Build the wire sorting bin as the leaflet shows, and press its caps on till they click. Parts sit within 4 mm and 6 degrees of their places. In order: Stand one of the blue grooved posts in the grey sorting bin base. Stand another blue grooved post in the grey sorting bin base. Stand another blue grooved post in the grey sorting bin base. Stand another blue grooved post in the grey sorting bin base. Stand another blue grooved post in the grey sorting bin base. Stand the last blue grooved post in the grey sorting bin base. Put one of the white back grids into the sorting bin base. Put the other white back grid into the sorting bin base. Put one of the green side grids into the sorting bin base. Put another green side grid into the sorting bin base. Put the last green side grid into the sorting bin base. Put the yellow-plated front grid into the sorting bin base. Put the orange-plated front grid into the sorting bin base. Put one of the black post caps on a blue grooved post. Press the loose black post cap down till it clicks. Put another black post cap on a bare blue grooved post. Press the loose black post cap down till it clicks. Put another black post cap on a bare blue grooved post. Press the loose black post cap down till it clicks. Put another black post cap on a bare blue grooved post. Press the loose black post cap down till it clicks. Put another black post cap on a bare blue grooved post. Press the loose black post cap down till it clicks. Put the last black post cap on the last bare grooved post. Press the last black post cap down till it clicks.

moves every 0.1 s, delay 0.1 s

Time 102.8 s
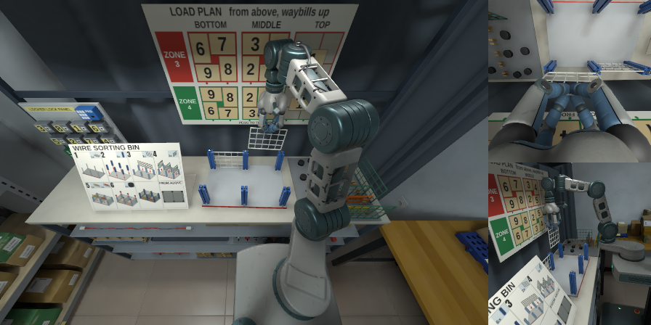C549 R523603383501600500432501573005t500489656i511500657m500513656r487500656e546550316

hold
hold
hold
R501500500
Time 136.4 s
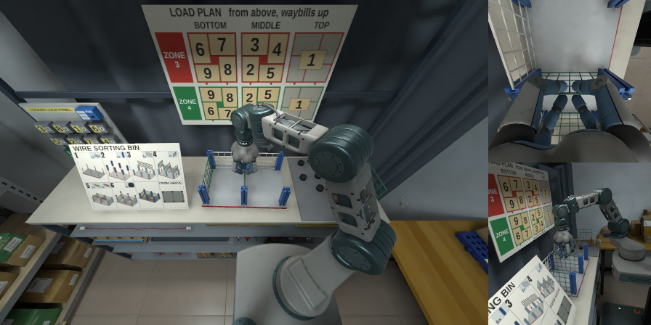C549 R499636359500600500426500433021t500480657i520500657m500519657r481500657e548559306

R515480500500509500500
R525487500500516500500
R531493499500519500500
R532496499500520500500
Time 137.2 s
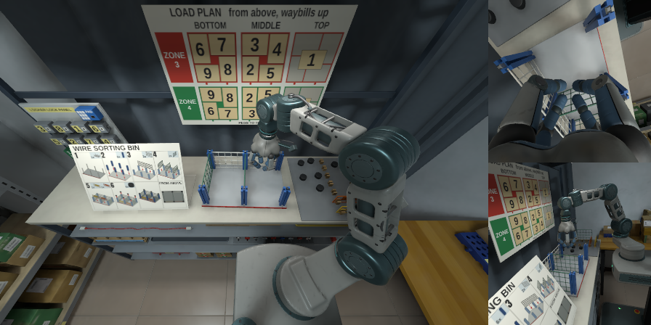C549 R520629358499600500404500472022t500479658i520500657m500520657r480500657e559555299

R531498499500519500500
R531498499500520500500
R532497499500520500500
R531498500500519500500
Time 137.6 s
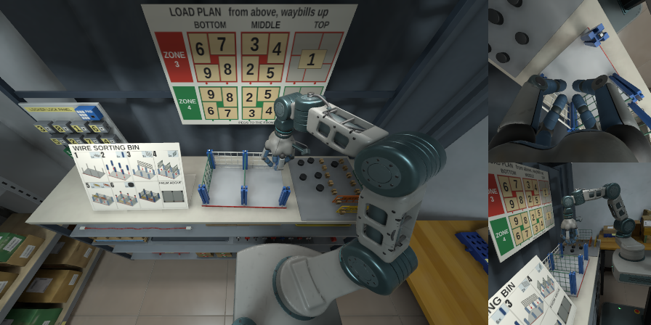C549 R533628358500600500400500500022t500479658i520500657m500520657r480500657e565554294

R531497499500519500500
R531497500500519499500
R531498500500520499500
R531498499499520500500
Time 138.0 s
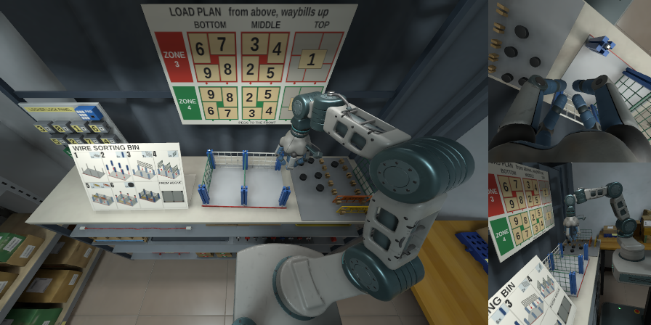C549 R546627357500600501404500528022t500479658i520500657m500520657r480500657e570552290

R532498499500519500500
R532498500500519500500
R531498500500520500500
R531497500500520500500
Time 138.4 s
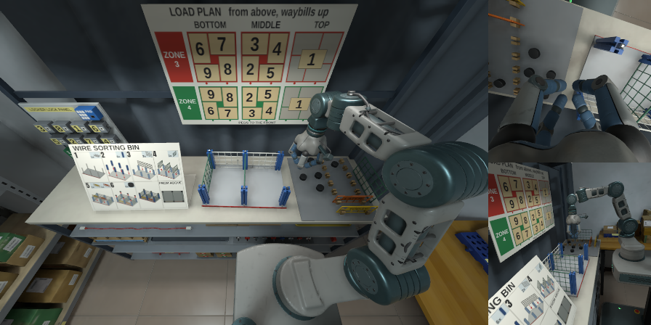C549 R562626357500600500419500558022t500479658i520500657m500520657r480500657e575552286

R531498499500519500500
R531498499500519500500
R531498499500519499500
R531497500500520499500e508504499
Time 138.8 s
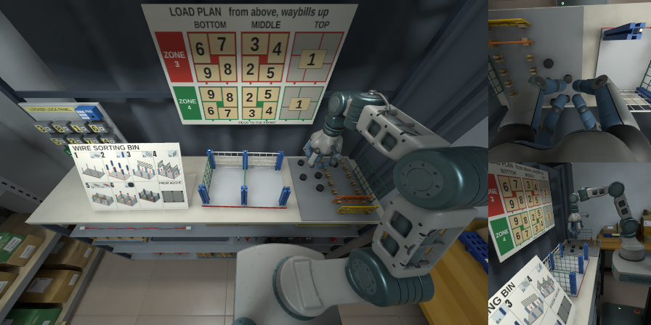C549 R573625356499600500436499576022t500479658i520500657m500520657r480500657e578551285

R531497500500520500500e509505499
R532498499500520500500
R532498499500519500500
R531498500500519500500
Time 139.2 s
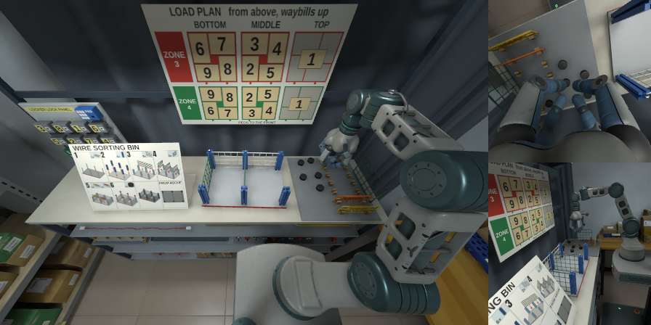C549 R587624356500600500461500592022t500479658i520500657m500520657r480500657e581553284

R531498500500519500500
R531498500500520499500
R531498499500520499500
R531498499500519500500
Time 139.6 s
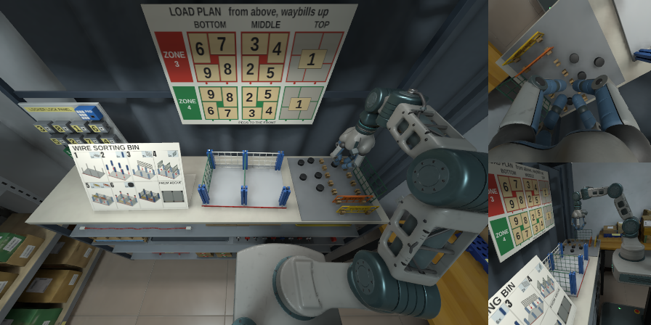C549 R600623356500600500488500599022t500479658i520500657m500520657r480500657e585553285

R532498499500519500500
R531498500500519500500
R530498500500520500500
R531497500500520500500e513507506
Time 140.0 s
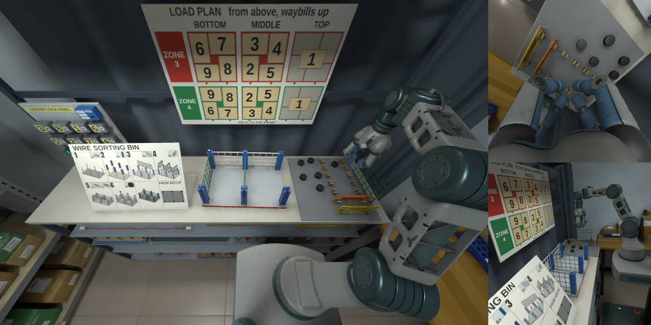C549 R613622355499600500517500599022t500479658i520500657m500520657r480500657e590554287

R532497499500519499500e512509506
R531498499500519499500e512508508
R530498500500520500500e512505507
R531498500500520500500e513505508
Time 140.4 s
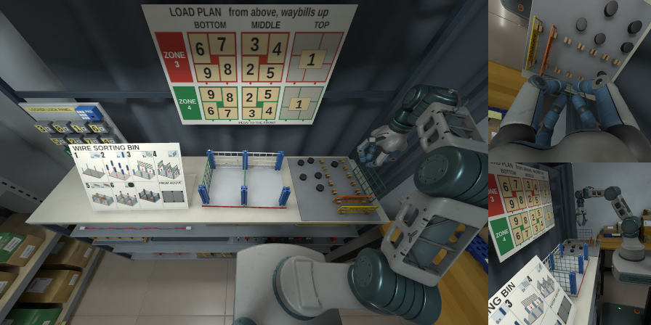C549 R628621355500600500548500588022t500479658i520500657m500520657r480500657e597558290

R531498499500519500500
R528498499500517499500
R522499500500514499500
R516499501500510500500
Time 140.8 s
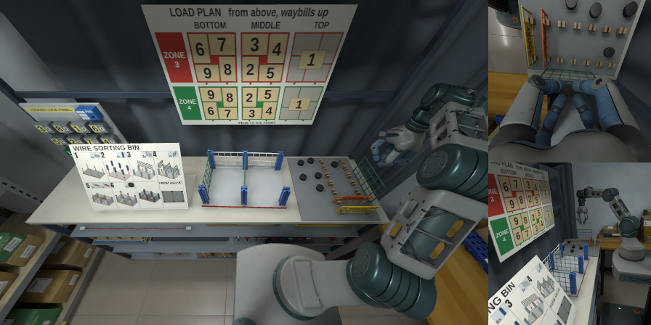C549 R639621354500600500567500575022t500479658i520500657m500520657r480500657e601560293

R508500500500505500500
hold
hold
hold
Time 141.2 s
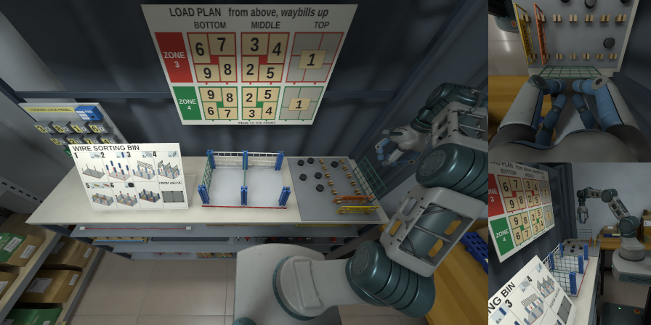C549 R642621354500600500571500570022t500479658i520500657m500520657r480500657e603562294

hold
hold
R500499500
hold
hold
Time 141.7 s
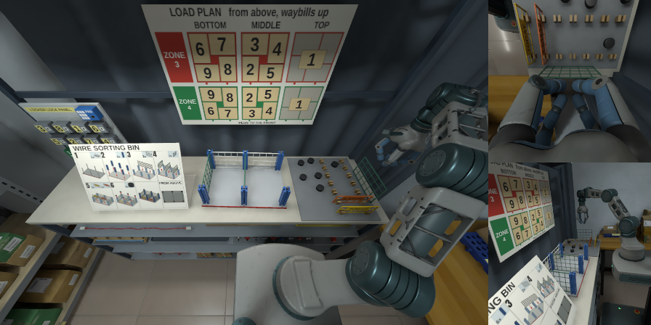C549 R642620354500600500571500570022t500479658i520500657m500520657r480500657e603562294

hold
R500511500500501500500
R500523500501502500500
R500534500502502500500
R500538500503501500500
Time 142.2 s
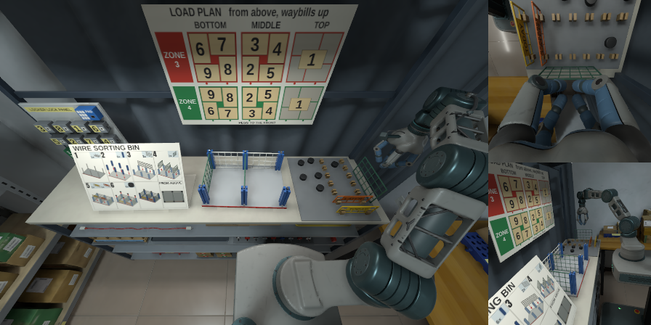C549 R642625354500600500572500569022t500479658i520500657m500520657r480500657e603562294

R500533500503500500500
R500524500503499500500t500505500i496500500m500495500r504500500
R499512500
R500504499501499500500t500505500i495500500
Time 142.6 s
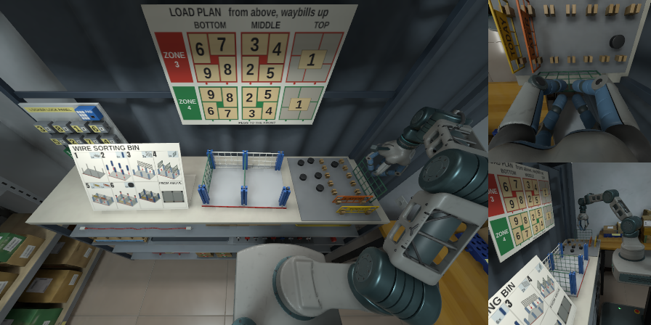C549 R642639355500600504573497569020t500480658i520500657m500519657r481500657e604563292

Rt500505500i495500500m500495500r504500500
R500499500t500505500i495500500m500495500r504500501
Ri495500500m500499500
Rt500503498i496500498m500495498r504500498
